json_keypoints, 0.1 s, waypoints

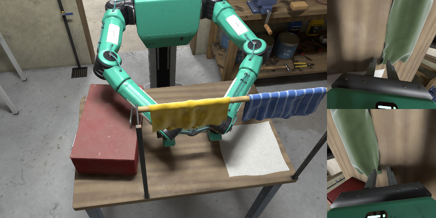R 659 -85 32, -47 -1 -88, 88 0 -47, 30. L 660 109 33, -46 0 -89, -89 0 46, 30. Base. Camera 1380 -193 1091, -63 9 -77, 14 99 0
{"right": {"points": [715.9, -84.7, 137.7, 637.4, -85.5, 43.6, 681.3, -85.4, 20.2]}, "left": {"points": [715.5, 109.0, 139.7, 637.8, 109.1, 44.9, 681.9, 109.0, 21.9]}, "base": [0.0, 0.0, 0.000]}

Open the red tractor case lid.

{"right": {"points": [711.2, -86.2, 149.9, 641.4, -86.7, 49.2, 687.3, -86.5, 29.7]}, "left": {"points": [710.6, 106.4, 151.0, 641.2, 106.8, 49.9, 687.2, 106.9, 30.7]}, "base": [0.0, 0.1, 0.000]}
